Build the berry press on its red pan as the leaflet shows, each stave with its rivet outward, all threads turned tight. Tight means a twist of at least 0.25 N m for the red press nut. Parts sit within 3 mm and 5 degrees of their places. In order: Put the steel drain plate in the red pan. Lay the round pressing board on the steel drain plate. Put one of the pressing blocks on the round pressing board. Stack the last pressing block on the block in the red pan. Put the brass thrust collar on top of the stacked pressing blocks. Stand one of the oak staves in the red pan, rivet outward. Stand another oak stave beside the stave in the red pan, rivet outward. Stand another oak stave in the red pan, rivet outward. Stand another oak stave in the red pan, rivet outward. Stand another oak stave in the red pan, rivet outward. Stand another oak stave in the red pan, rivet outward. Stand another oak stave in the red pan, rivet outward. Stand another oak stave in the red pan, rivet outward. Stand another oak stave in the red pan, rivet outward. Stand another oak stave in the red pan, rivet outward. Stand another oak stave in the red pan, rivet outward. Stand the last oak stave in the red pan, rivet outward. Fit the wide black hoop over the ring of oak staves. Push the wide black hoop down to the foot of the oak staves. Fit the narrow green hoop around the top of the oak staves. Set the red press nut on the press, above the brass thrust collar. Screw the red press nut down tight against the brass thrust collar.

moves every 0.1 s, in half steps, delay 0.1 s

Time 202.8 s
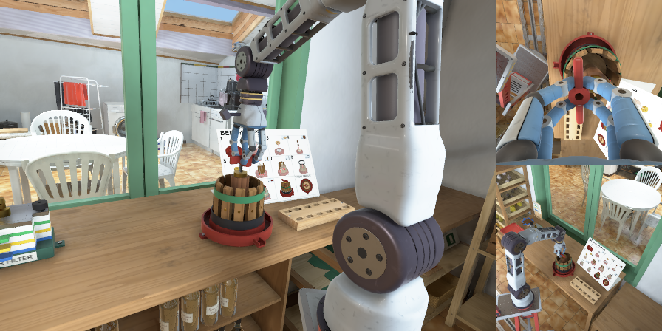C516 R507548444499600500438499579005t519489645i518511645m482511646r482489646e554454367

R525498528
R511508512
R505504506
R501500502
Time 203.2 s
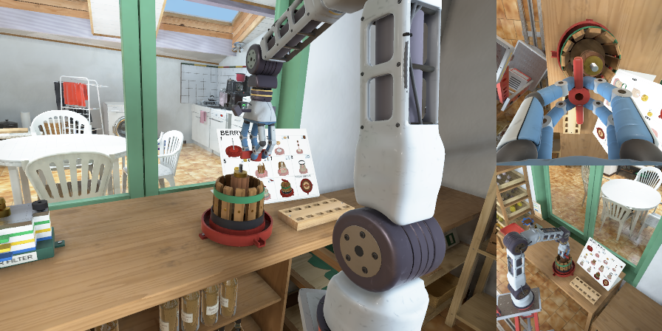C516 R511548448499600500438499578005t519489645i518511645m482511646r482489646e554454369

hold
hold
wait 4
R483500501501500498500
R466504503501500496500
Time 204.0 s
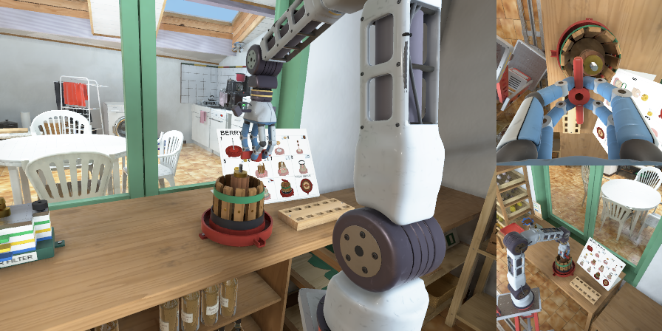C516 R511548448500600501438499578005t519489645i518511645m482511646r482489646e554454369

R451510505503500497500
R451514505
R463518504
R483518501500500500500
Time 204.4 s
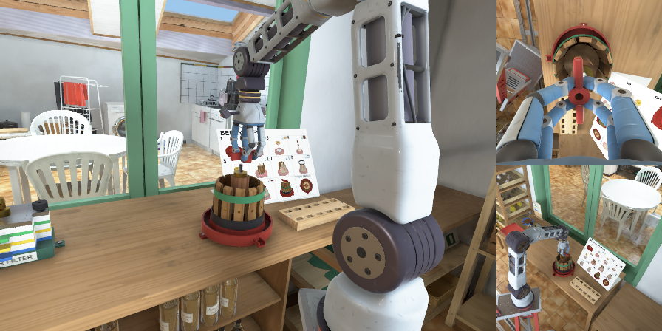C516 R501551449502600502438499578005t519489645i518511645m482511646r482489646e549455374

R498518499
R500516500500502500500
R500516500500512500500t500521489i500469481m500468480r500533479
R500516500500526500500t500523487i500466479m500466478r500534478
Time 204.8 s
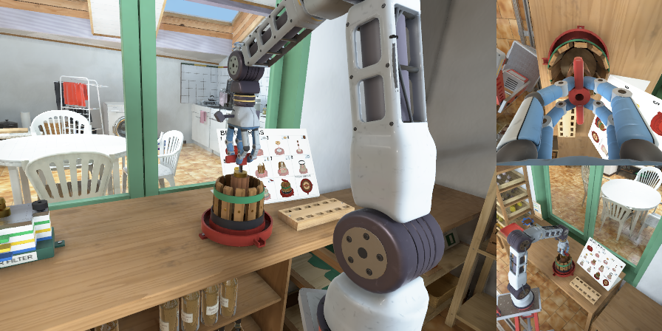C516 R501553449502600502439499579005t519489645i518511645m482511645r482489645e548455374

R501516498500552500500t500525486i500464477m500464476r500536476
R501516498500574500500t500525485i500463476m500463475r500537475
R500514500500588500500t500526485i500463475m500462475
R502502501500594500500m500463475
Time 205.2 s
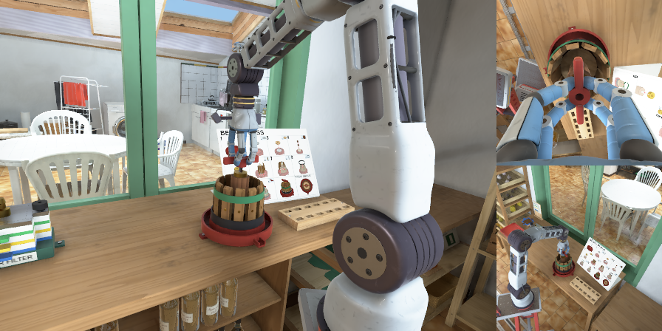C516 R500555449502600501467500594005t519489645i518510645m482511645r482490645e548456375

R500502500500596500500
R500502500501596498500
R502502501501596498500
R502502501498596499500
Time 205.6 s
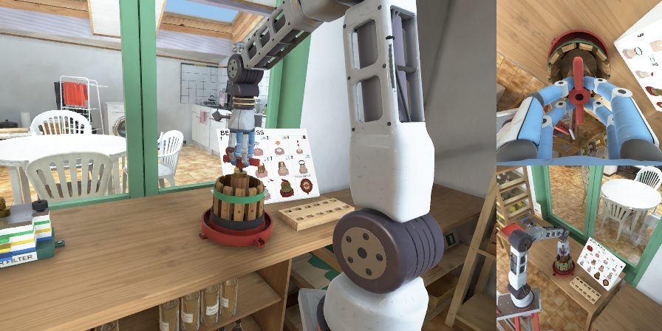C516 R500555449502600500540499592005t519489645i518510645m482511645r482490645e547456376

R502502501498594499500
R501502498500594500500
R501502498500592500500t500525485i500464476
R502502499500586500500
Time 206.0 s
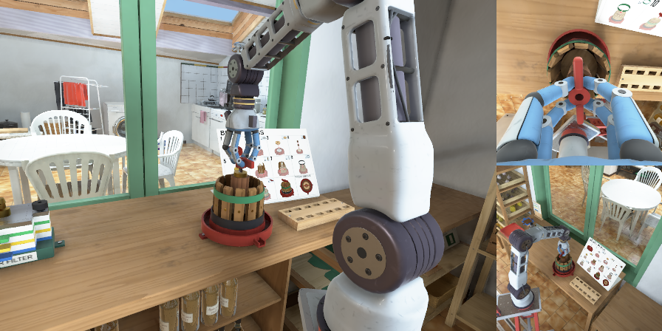C516 R500555449501600499588500548005t519489645i518511645m482511645r482490645e548456376

R502502499498566499500
R501502498498542499500
R501502498498520499500
hold
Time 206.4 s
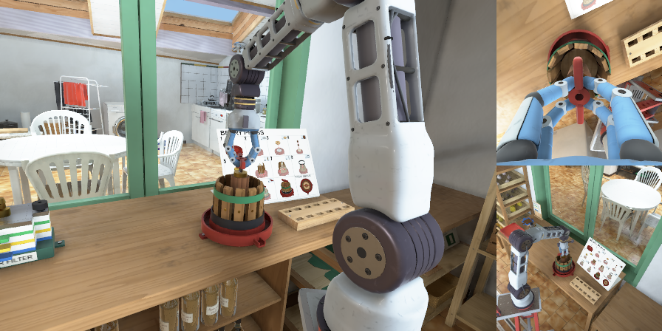C516 R500555449500600498600500509005t519489645i518510645m482511645r482490645e547456376

hold
Rt500520490i500471484m500470483r500530483
R502500499t500507497i500489496m500489496r500511496
Rt500499500i500500501m500500501r500501500
Ri500501500m500501500r500500499
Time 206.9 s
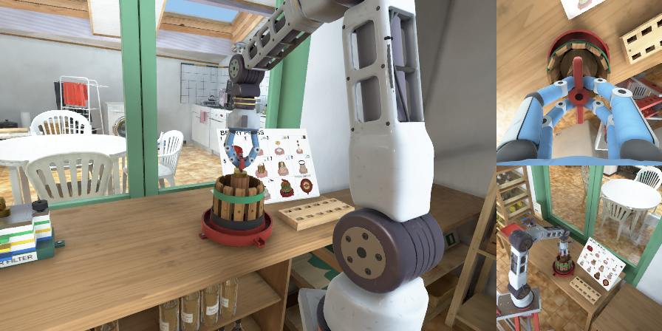C516 R501554449500600498600500507008t519487645i518511646m482512646r482487646e548456376

R501502498t500500499r500500499
R501502498500500500500t500500499i500501499m500501499
Rt500498499i500503499m500502499r500499499
Rt500493501i500509500m500509500r500492500
R501498502t500487502i500514501m500512501r500486501
R504496509t500484501i500516501m500513501r500485501
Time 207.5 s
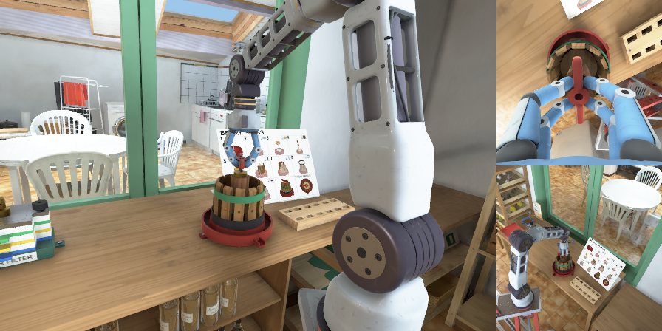C516 R501555449500600498600500507015t519484645i518515645m482515646r482485645e548456376

R508494517502500501500t500487501i500513501m500513501r500487501
R509494519t500489500i500511500m500512500r500489500
R510492522504500501500t500490500i500511500m500512500r500489500
R510494524t500489500i500511500m500512500r500489500
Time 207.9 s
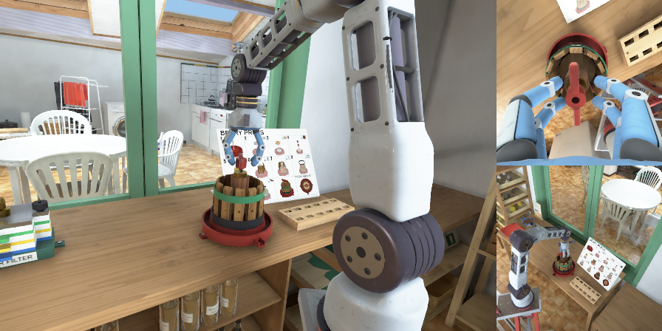C516 R502554452500600498600500507052t519465647i518533646m482533647r482467647e548456378

R517496528t500489500i500512500m500512500r500488500
R524500532t500489500i500512500m500512500r500488500
R540500534t500489500i500512500m500512500r500488500
R551500533t500489500i500511500m500512500r500488500
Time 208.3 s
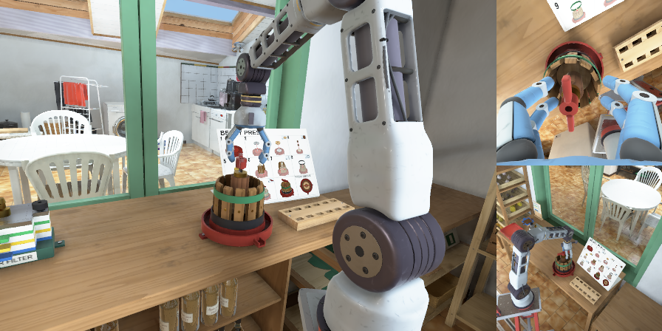C516 R506553458500600499600500507080t519451647i518547646m482547647r482453647e548457380

R557500527t500489500i500511500m500512500r500489500
R560502515i500508500r500493500
R572502490t500497500i500505500r500498500
R580500461
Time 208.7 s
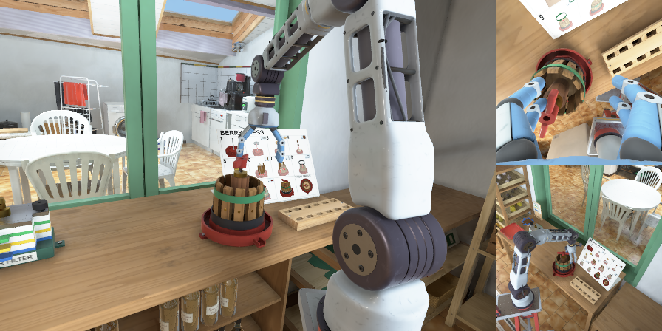C516 R518553462500600499600500507104t519439647i518559647m482560647r482436646e552456380

R560500422r500504501
R522502394r500504501
R468502393r500503501
R428500417
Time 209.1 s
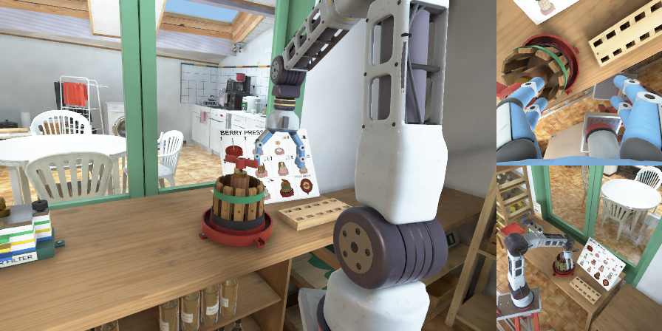C516 R528553449500600500600500507105t519439647i518561647m482560647r482438647e558453367

R409502453
R412500487
R418502532
R430502569t499497500
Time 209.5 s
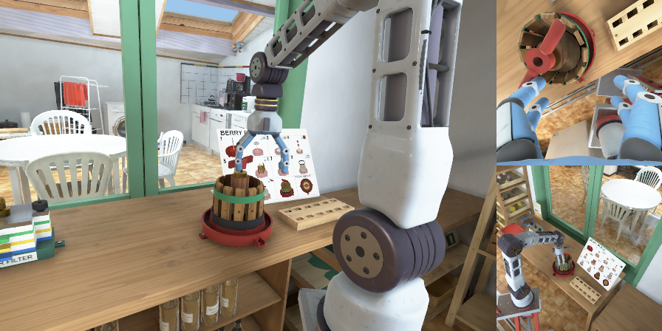C516 R510554438500600500600500507103t519441647i518561647m482560647r482440647e554453366

R472502602
R520502612t500497499r500499499
R561502591
R582502555
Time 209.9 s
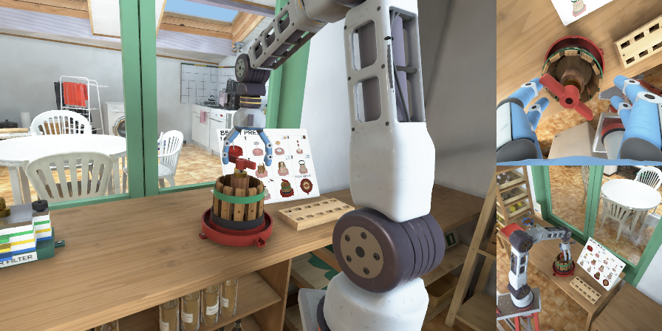C516 R507554458500600499600500507107t518437646i518561647m482560647r482440647e549457381

R592500514t500501500
R590500482t500502500r500504501
R571500435t500502501r500505502
R541500402r500505502
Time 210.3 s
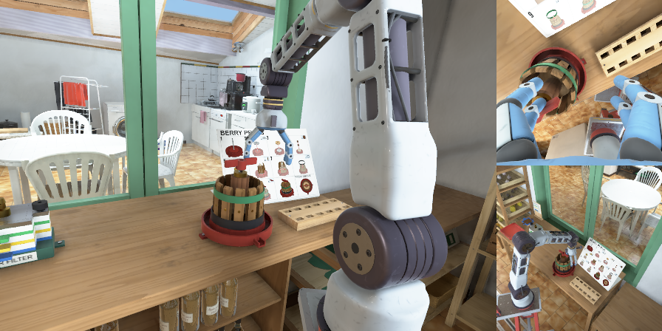C516 R523554460499600499600501507106t518438646i518561647m482560647r482436646e553456378

R486500390r500504501
R438502405r500502500
R416504436
R417502472
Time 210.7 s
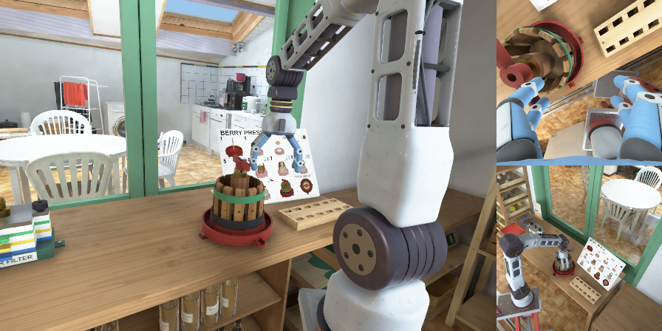C516 R522554441500600500600500507105t518439647i518561647m482560647r482442647e558453362

R416502517r500498500
R422500554t500497499
R454502593
R497502610t500497499
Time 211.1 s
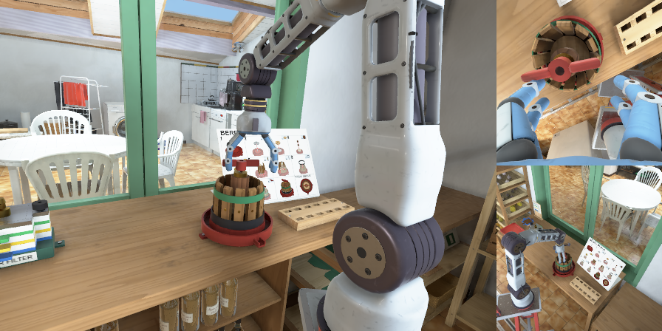C516 R504555444500600500600500507105t518439647i518561647m482560647r482440647e550455373

R546502601
R578500570
R593500531t501501500
R592502498t500502500r500503500
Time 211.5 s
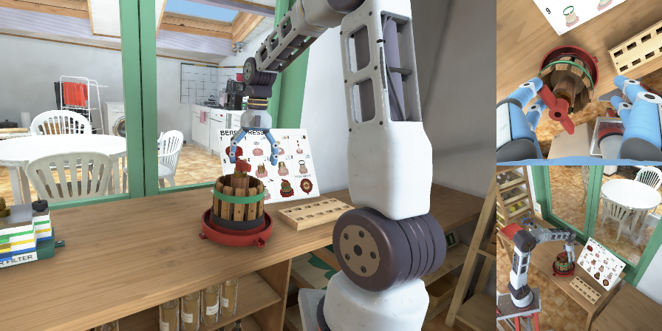C516 R511555460500600499600500507107t518437646i518561647m482560647r482436646e549457382

R579500450r500504500
R556502414r500504500
R506500392r500504501
R457502396
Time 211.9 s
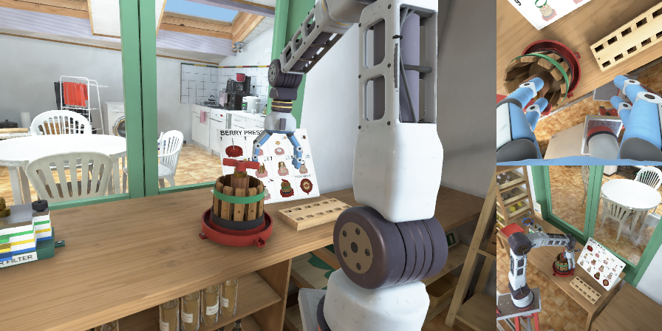C516 R528555450499600500600501507106t518439646i518561647m482560647r482440646e557453367

R427502423r500501500
R418502460r500499500
R410502501t500498500r500498500
R413500535
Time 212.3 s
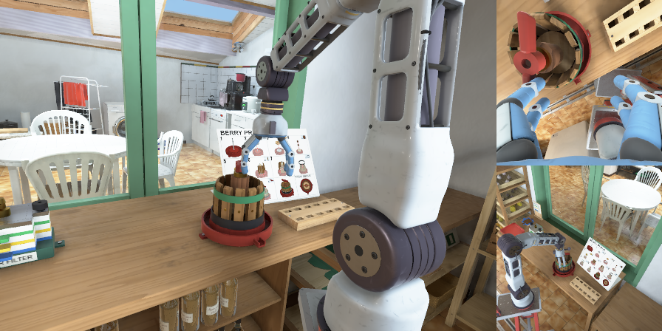C516 R516556437500600500600500507103t518441646i518561647m482560647r482441647e557453362

R440502578t500497500
R478502606
R532502607
R572502583
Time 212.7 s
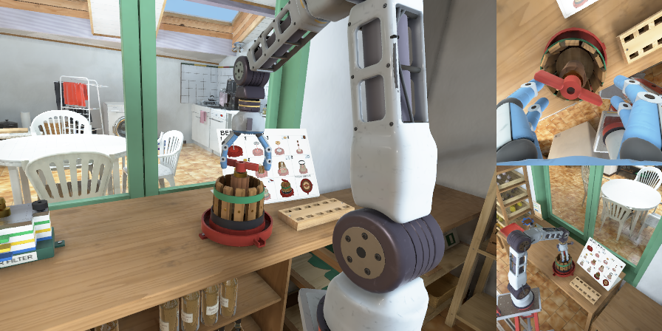C516 R504556453500600499600500507106t518438646i518561647m482560647r482439647e548457380

R591500547
R588502513t501501501
R582500468t500501500
R569502433t500501500r500505501
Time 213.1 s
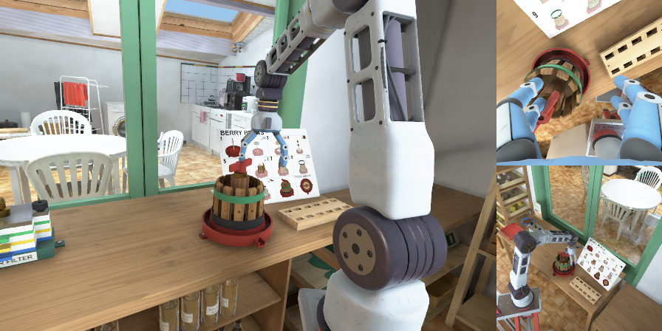C516 R519556462499600499600501507107t518438647i518561647m482560647r482436646e552457381

R527500400
R480500390r500503500
R443502409
R431502445
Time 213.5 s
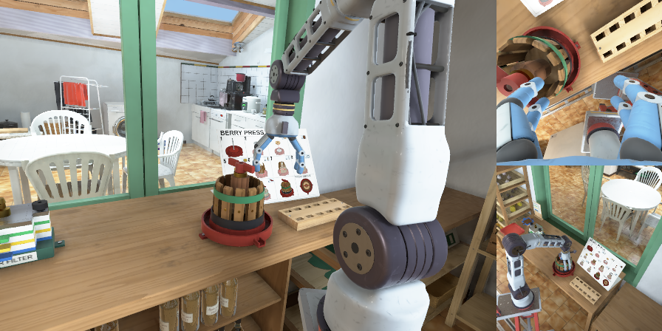C516 R524556442500600500600500507106t518439647i518561647m482560647r482441647e558453362

R430502476r500498500
R438500492
R448502508
R458500515
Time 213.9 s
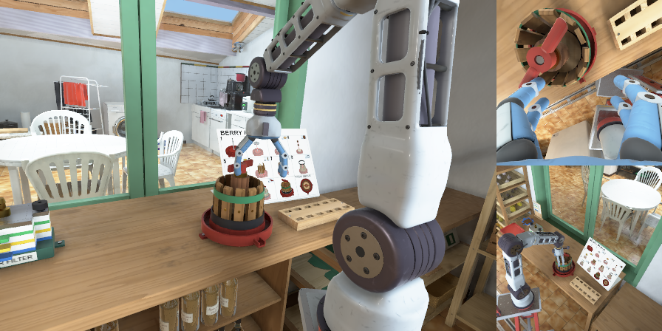C516 R511557437500600500600500507104t518440647i518561647m482560647r482439647e555453365

R467500520
R475500520t500498500
R482500520t500498499
R486500519
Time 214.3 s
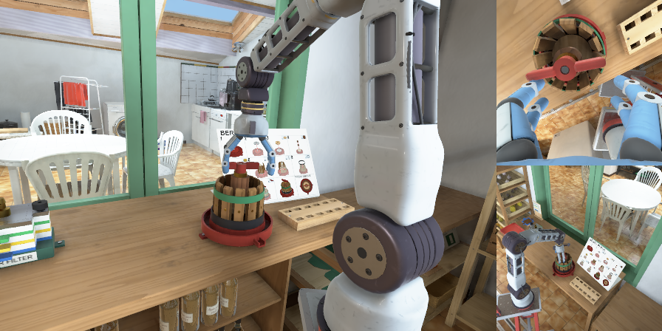C516 R505557440500600499600500507105t518439647i518561647m482560647r482439647e552454369

R491500516t501498499
R494500515
Rt502497500
Rt502496500
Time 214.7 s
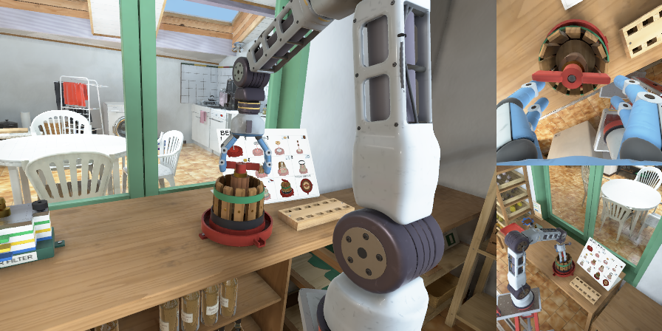C516 R503557443500600499600500508104t518441646i518561647m482560647r482439647e550455372

hold
Rt502496499
R499500504t502496499
R497500510
R494500515
Rt502496499
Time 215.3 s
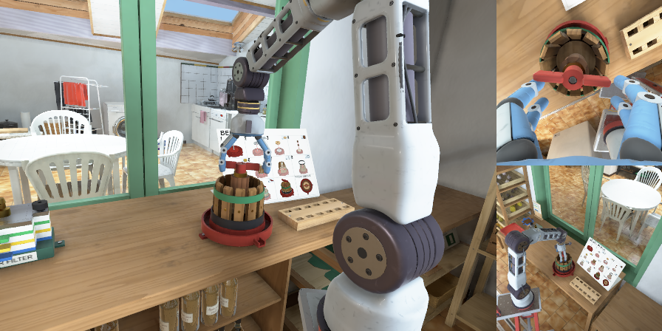C516 R503557444500600499600500508105t518440647i518561647m482560647r482439647e550455372

hold
hold
R505492497t502492499i500504500m500504500r500496500
R510484486t503487498i500507500m500508500r500493500
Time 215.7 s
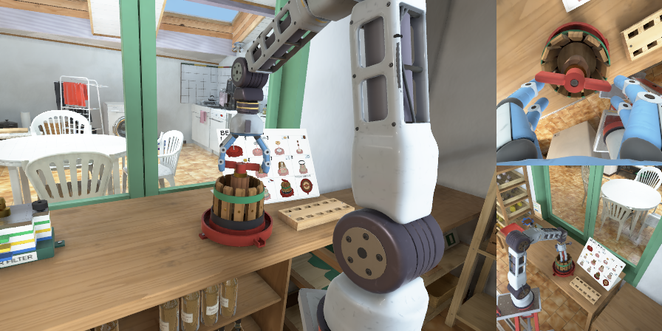C516 R503557444500600499600500509108t518437646i518561647m482561647r482438647e550455372

R514468479t502484498i500510500m500510500r500490500
R511456478500500500500i500511499m500510499r500490499
R492446479498482499500t498493498i500511497m500510497r500490497
R467446478496462499500t498495497i500510495m500510495r500490495
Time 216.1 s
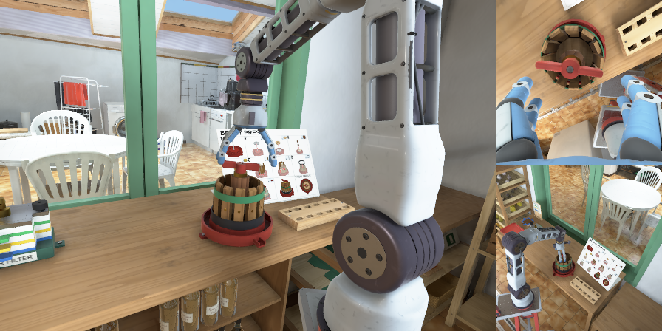C516 R505550440500600500600500509126t520422644i518573646m482573646r482427646e553454367

R443460473492438498500t498492495i500511494m500511494r500489494
R430476467491420495500t499491494i500511493m500512493r500488493
R425494466489412495500t500490493i500512492m500512492r500488492
R427502464490410493500t500490492i500512492m500513492r500487492
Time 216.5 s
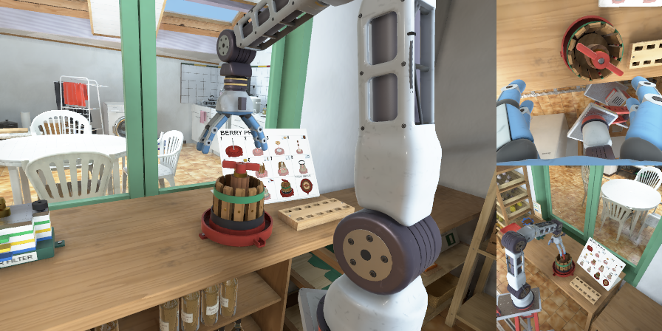C516 R491542433504600495580499559126t518411637i518588638m482588638r482412638e549454368

R432514468492410491500t500490491i500513492m500513492r500487492
R436524469492410491500t500491492i500511493m500511493r500489493
R441536473495410490500
R445544474496410491500
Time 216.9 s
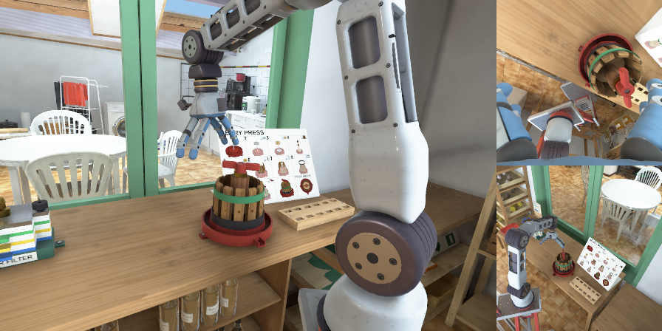C516 R478547427515599496529500596126t518399628i518601629m482601630r482399630e539457372

R447548474499410489500
R449550475499410489500
R451550475501414490500
R457544477502422492500
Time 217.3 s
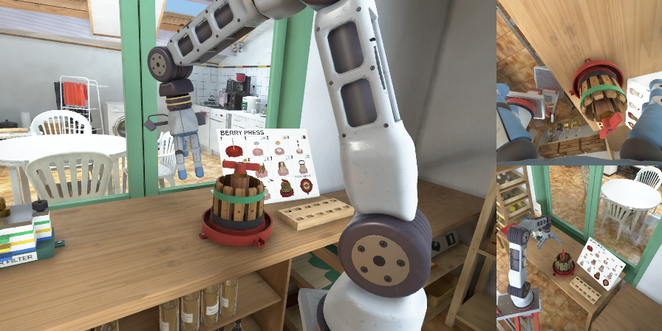C516 R469556422521598505473500596126t518399627i518602629m482602629r482398629e532459373

R470534483504442495500
R482520489503464497500
R491510495501482498500
R495506496500492500500
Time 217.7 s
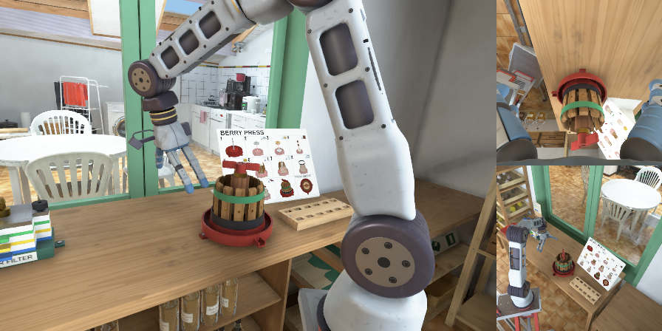C516 R463562419521597515440500580126t518399627i518602629m482602629r482398629e526460371

hold
hold
R500500500500500500500
hold
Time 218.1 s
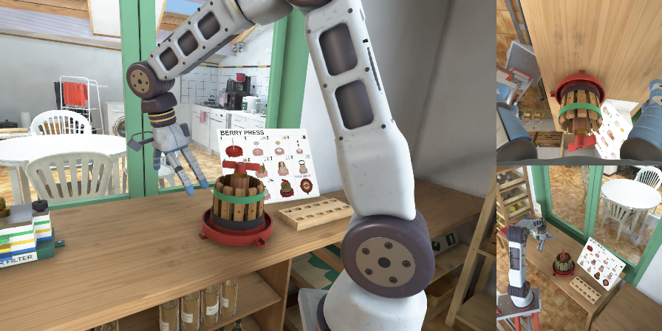C516 R463562419521597516439500579126t518399627i518602629m482602629r482398629e526460371

hold
hold
hold
hold
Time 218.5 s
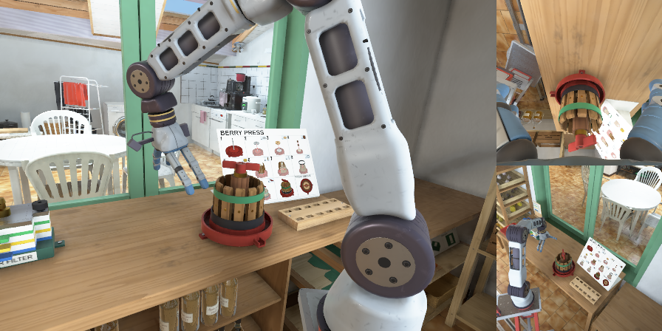C516 R463562419521597516439500579126t518399627i518602629m482602629r482398629e526460371

hold
hold
hold
hold
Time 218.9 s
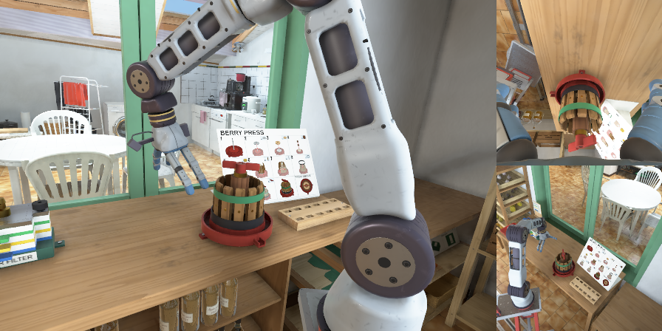C516 R463562419521597516439500579126t518399627i518602629m482602629r482398629e526460371

done
